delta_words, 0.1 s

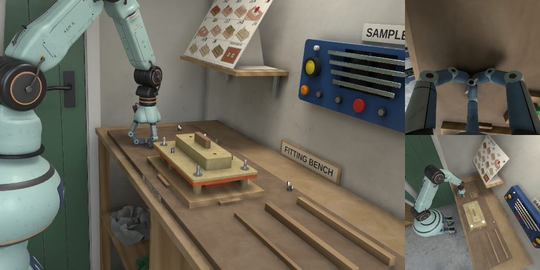R -173 458 1357, 0 100 0, 99 0 11, 11, tips 0 -16 132, 11 6 132, -11 6 132. Base. Camera 475, 2 29 96, 100 -6 0

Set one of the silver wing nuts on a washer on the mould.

R up 7 close 11t500505497i495497497m505497496 B500500500
